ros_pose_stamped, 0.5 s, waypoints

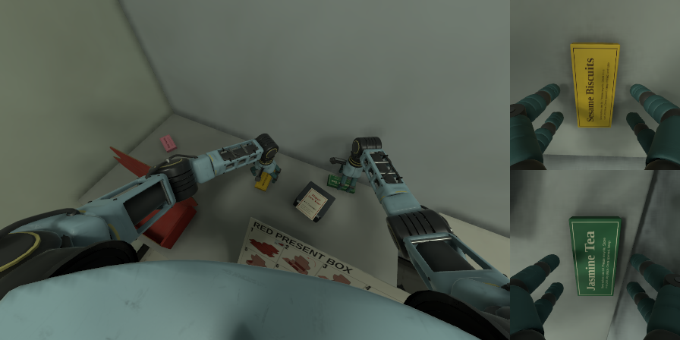R 542 -336 826, -3 -10 -99, 98 -21 -1, 77, tips 19 -46 131, 19 47 131, -19 46 131, -19 -47 131. L 522 18 826, 10 -3 -99, 27 96 0, 76, tips 19 46 131, 19 -46 131, -19 -46 131, -19 46 131. Base. Head 8 58. Camera 123 8 1496, 52 8 -85, 14 -99 0
right_pose: {position: {x: 0.5415, y: -0.3364, z: 0.8261}, orientation: {x: 0.777, y: 0.627, z: -0.043, w: 0.031}}
right_gripper: {position: 0.0766}
right_thumb: {thumb_x: 0.0187, thumb_y: -0.0462, thumb_z: 0.1308}
right_index: {index_x: 0.0186, index_y: 0.0466, index_z: 0.1312}
right_middle: {middle_x: -0.0186, middle_y: 0.0465, middle_z: 0.1313}
right_ring: {ring_x: -0.0186, ring_y: -0.0465, ring_z: 0.1311}
left_pose: {position: {x: 0.5223, y: 0.0177, z: 0.8262}, orientation: {x: 0.138, y: 0.989, z: -0.009, w: 0.050}}
left_gripper: {position: 0.0758}
left_thumb: {thumb_x: 0.0190, thumb_y: 0.0460, thumb_z: 0.1311}
left_index: {index_x: 0.0186, index_y: -0.0461, index_z: 0.1310}
left_middle: {middle_x: -0.0186, middle_y: -0.0460, middle_z: 0.1311}
left_ring: {ring_x: -0.0186, ring_y: 0.0464, ring_z: 0.1312}
base: {forward: 0.0000, left: 0.0000, turn_left: 0.000}
head: {pan: 0.141, tilt: 1.010}

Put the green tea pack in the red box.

right_pose: {position: {x: 0.5417, y: -0.3373, z: 0.7964}, orientation: {x: 0.778, y: 0.626, z: -0.043, w: 0.034}}
right_gripper: {position: 0.0761}
right_thumb: {thumb_x: 0.0187, thumb_y: -0.0458, thumb_z: 0.1308}
right_index: {index_x: 0.0186, index_y: 0.0468, index_z: 0.1313}
right_middle: {middle_x: -0.0186, middle_y: 0.0467, middle_z: 0.1313}
right_ring: {ring_x: -0.0186, ring_y: -0.0465, ring_z: 0.1312}
left_pose: {position: {x: 0.5228, y: 0.0173, z: 0.7966}, orientation: {x: 0.138, y: 0.989, z: -0.009, w: 0.052}}
left_gripper: {position: 0.0749}
left_thumb: {thumb_x: 0.0190, thumb_y: 0.0461, thumb_z: 0.1311}
left_index: {index_x: 0.0186, index_y: -0.0457, index_z: 0.1310}
left_middle: {middle_x: -0.0186, middle_y: -0.0454, middle_z: 0.1312}
left_ring: {ring_x: -0.0186, ring_y: 0.0460, ring_z: 0.1312}
